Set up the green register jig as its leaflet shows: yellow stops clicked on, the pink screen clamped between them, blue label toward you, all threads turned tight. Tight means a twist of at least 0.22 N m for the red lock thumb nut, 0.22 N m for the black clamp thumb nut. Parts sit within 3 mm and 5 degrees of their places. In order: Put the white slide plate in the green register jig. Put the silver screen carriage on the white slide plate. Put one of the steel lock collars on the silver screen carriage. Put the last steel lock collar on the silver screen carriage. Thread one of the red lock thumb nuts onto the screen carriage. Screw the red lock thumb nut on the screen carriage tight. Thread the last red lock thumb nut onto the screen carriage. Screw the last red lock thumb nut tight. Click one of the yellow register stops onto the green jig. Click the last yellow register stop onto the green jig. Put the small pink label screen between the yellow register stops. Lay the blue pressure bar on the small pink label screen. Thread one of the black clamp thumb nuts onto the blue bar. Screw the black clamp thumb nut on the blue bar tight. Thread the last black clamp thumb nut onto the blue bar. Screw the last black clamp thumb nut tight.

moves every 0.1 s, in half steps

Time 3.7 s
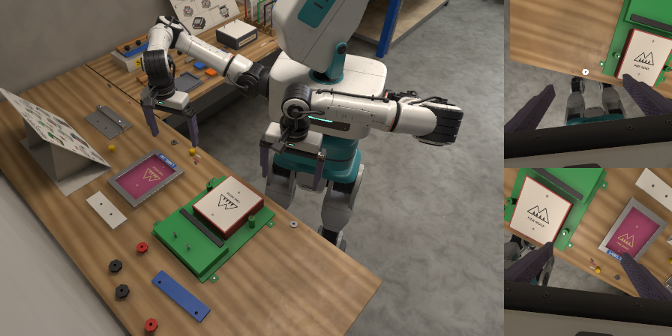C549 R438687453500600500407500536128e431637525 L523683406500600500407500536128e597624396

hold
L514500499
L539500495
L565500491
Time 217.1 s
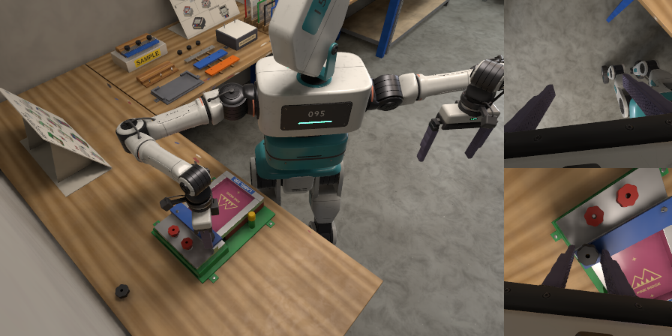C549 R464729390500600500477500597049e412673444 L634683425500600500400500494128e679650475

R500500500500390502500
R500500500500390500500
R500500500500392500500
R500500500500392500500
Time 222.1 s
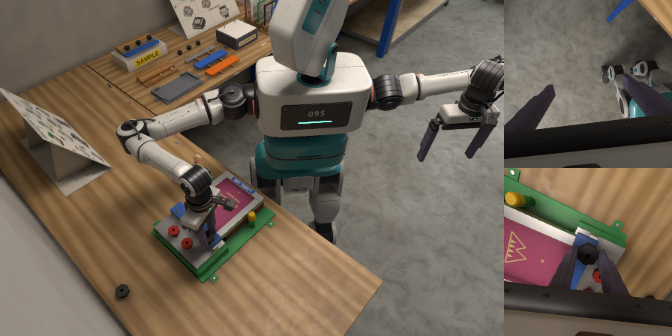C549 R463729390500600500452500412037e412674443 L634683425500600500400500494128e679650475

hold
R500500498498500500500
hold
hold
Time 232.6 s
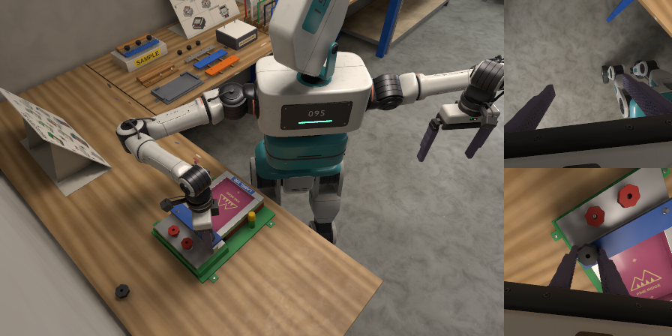C549 R464729390500600500486500599037e412674444 L634683425500600500400500494128e679650475

hold
hold
R500500502500544500500
R500500502500590500500
R500500502500608500500
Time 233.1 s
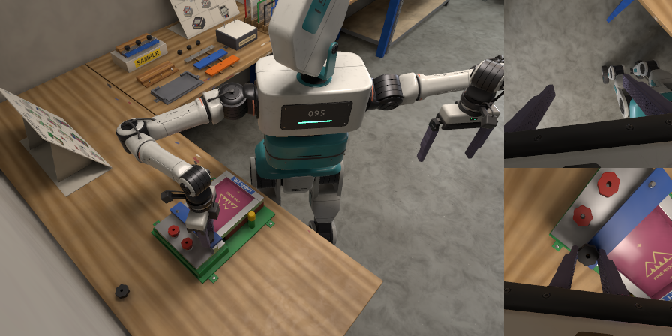C549 R464729390500600500528500596037e412674444 L634683425500600500400500494128e679650475

R500500502500608500500
R500500502500608500500
R500500502500608500500e498494502
R500500502500608500500
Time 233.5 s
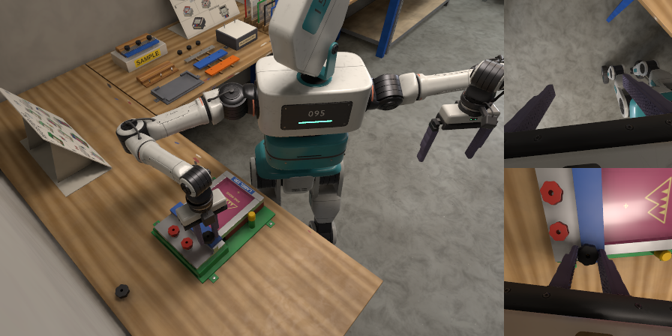C549 R464729390500600500589500545037e412674443 L634683425500600500400500494128e679650475

R500500502500610498500
R500500502500610498500
R500500502500608498500
R500500502500608498500
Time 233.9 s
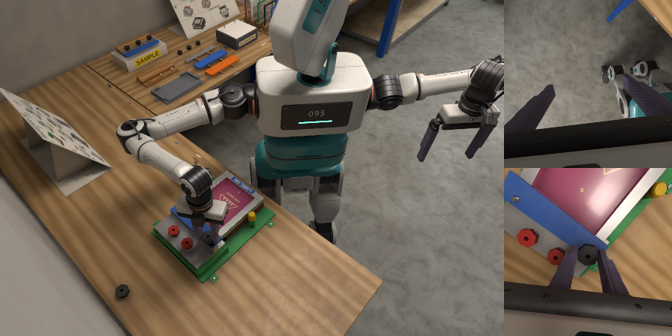C549 R464729390499600500594500466037e412674443 L634683425500600500400500494128e679650475

R500500502498610498500
R500500502498610498500
R500500502498606498500
R500500500500474500500
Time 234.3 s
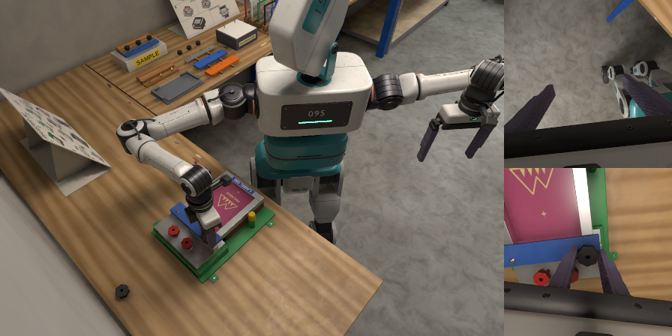C549 R464729390500600499553500415038e412674443 L634683425500600500400500494128e679650475

hold
hold
hold
hold
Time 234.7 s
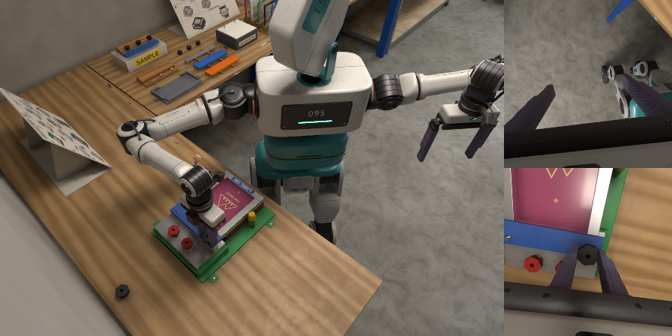C549 R464729390500600500575500434035e412675443 L634683425500600500400500494128e679650475

R500500502500516500500
R500500502500528500500
R500500500500526500500
hold
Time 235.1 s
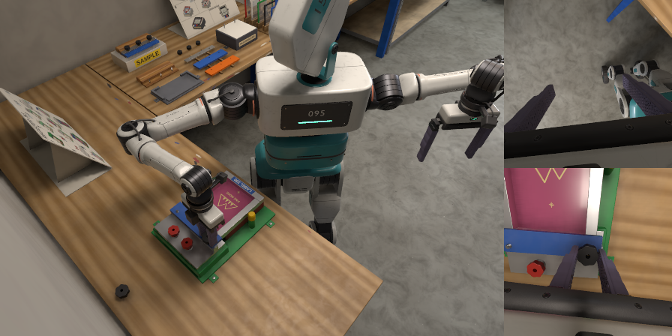C549 R464729390500600500567500426036e412675443 L634683425500600500400500494128e679650475

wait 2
R498500500500508500515
hold
R498500500500506500500
hold
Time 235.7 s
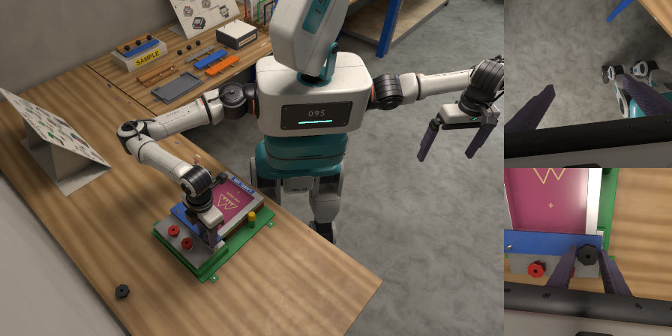C549 R464729390500600500566500425051e412675443 L634683425500600500400500494128e679650475

hold
hold
R496486498
R489464493
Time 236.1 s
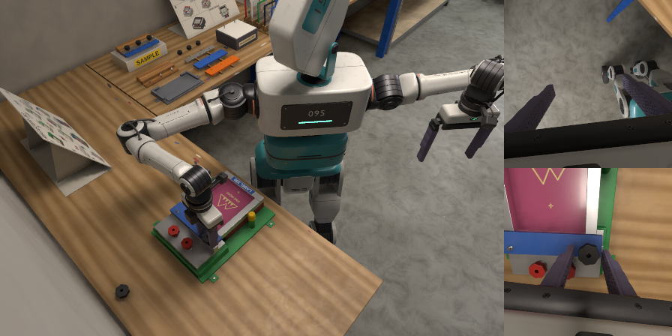C549 R463728390500600500565500424051e412674443 L634683425500600500400500494128e679650475

R475460488500486500503
R461476481500460500500
R454490476500440500505
R452496476500434500500
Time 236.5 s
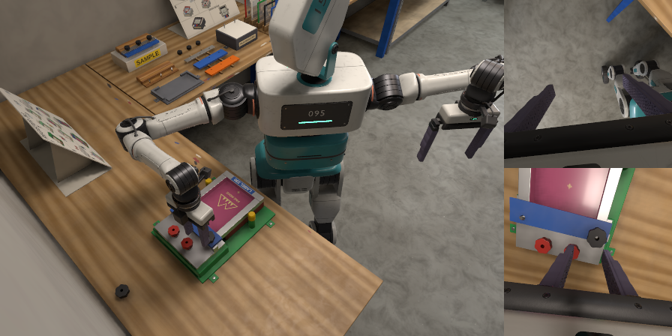C549 R456722386500600500583500444056e411673444 L634683425500600500400500494128e679650475

R452498476500432502500
R454498476500432502500
R454500476500434500505
R452502476498434500500
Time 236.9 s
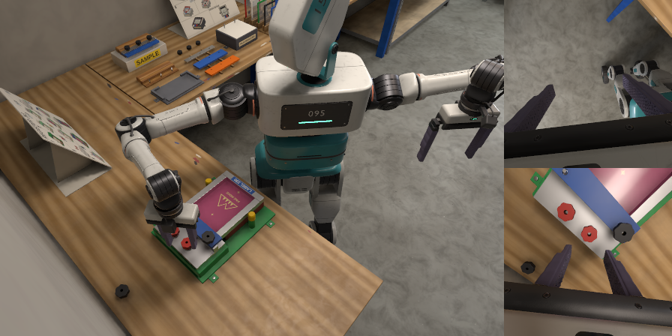C549 R445722381500600500600500492061e411673445 L634683425500600500400500494128e679650475

R452502476498432500503
R454500478500432502500
R454502476500432502500
R452504476500434502500e500494498
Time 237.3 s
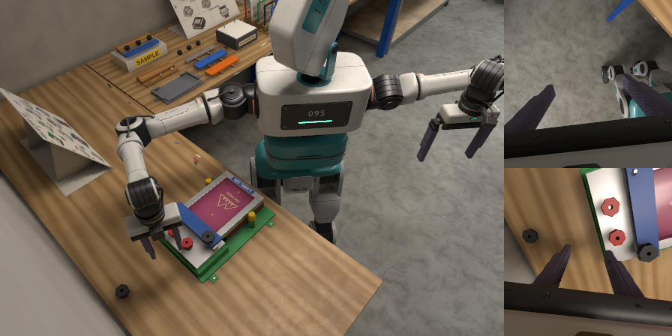C549 R435722376500600500591500542064e411673445 L634683425500600500400500494128e679650475

R454504476500434500503
R454504476498432500500
R454506476498432502500
R454508476500434502500
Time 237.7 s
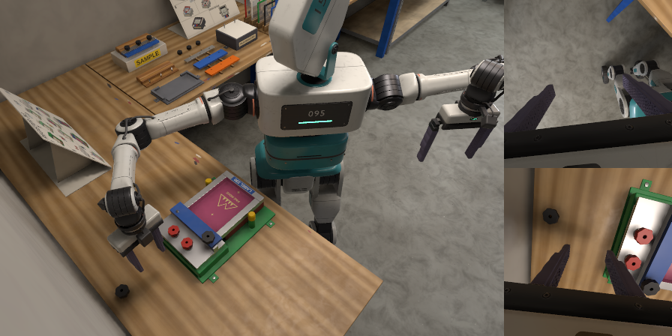C549 R424723370500600500559500581067e412672443 L634683425500600500400500494128e679650475

R454508476500434500500
R454512476500432502500
R454514478500432502500
R456516478500432502500
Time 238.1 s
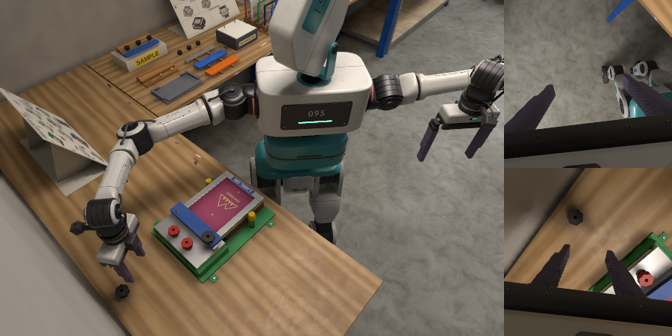C549 R414726365501600500511500599067e414673439 L634683425500600500400500494128e679650475

R458520478498432502500
R458524478498434500500
R461528481500434500500
R465534481500432502500
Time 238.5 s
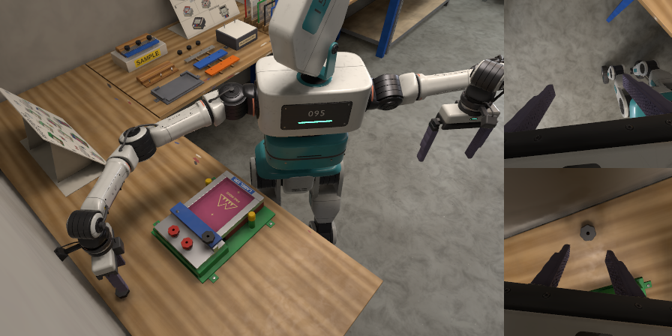C549 R405731361501600500461500592067e416674434 L634683425500600500400500494128e679650475

R473542486500440502500
R483548493498456502500
R490538495498474502500
R496516498500488502500
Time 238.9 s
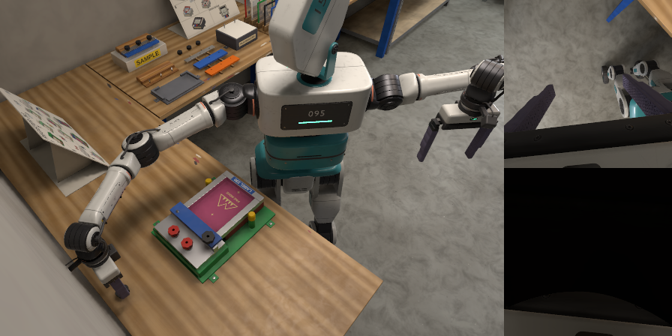C549 R401740359500600500432500574067e418676432 L634683425500600500400500494128e679650475

R500502500
hold
hold
R500524500500494500486
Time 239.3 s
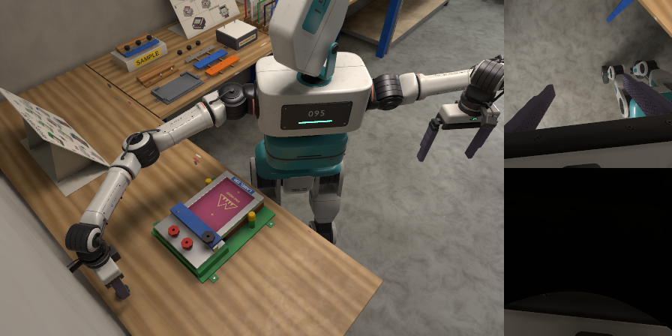C549 R401741359500600500431500572067e418676432 L634683425500600500400500494128e679650475

R500546498500486500500
R500548498
R500536500
R500520500
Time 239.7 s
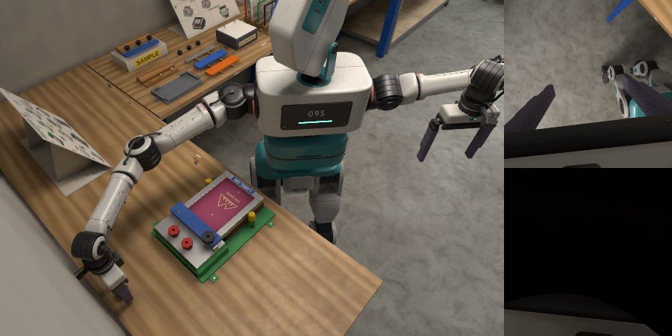C549 R401750359500600500427500568053e419679431 L634683425500600500400500494128e679650475

hold
hold
R500500500500500500460
R500500502500500500460
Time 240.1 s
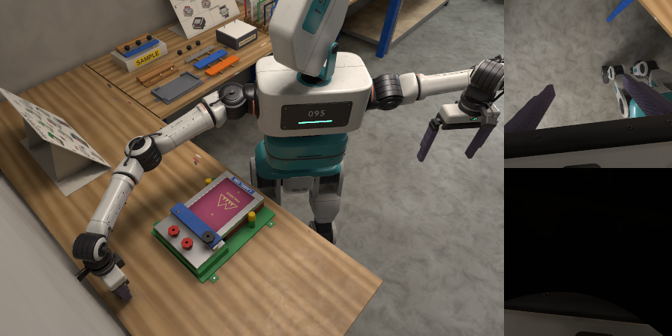C549 R401751358500600500427500568037e419680431 L634683425500600500400500494128e679650475

R500500500500500500463
hold
hold
hold
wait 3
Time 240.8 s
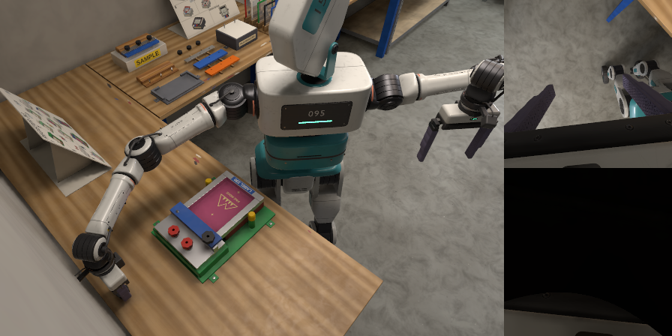C549 R401751358500600500427500568036e419680431 L634683425500600500400500494128e679650475

R500476500
R500450502500498500500
R502426504500492500500
R507412509500484500500
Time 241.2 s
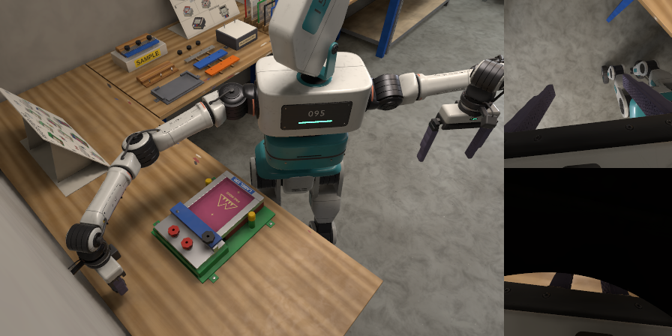C549 R401739359500600500424500565036e418676432 L634683425500600500400500494128e679650475

R514406523500476500500
R521410538500470500500
R533428557500468498500
R544448572502468498500
